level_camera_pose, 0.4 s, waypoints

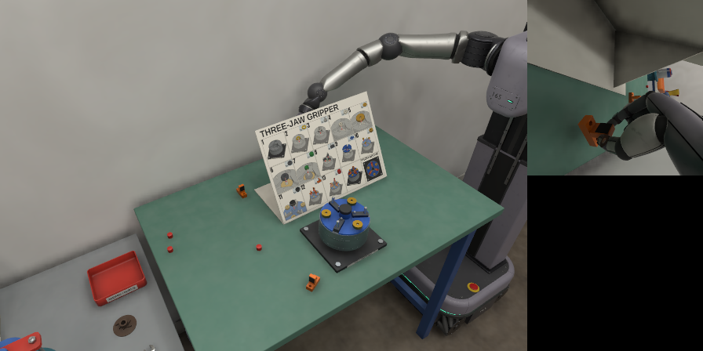R 64 804 1133, -38 91 14, -34 0 -94, 5, tips 13 27 104, 13 52 105, 6 37 54, -8 34 49. Base. Camera 1721, -3 64 77, 100 5 0
R516701533462591514466500406005t500500500i500500500m500500500r500500500 B500500500

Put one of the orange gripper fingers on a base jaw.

R516698533461591514466500406000t502515495i502486495m500501498r500501498
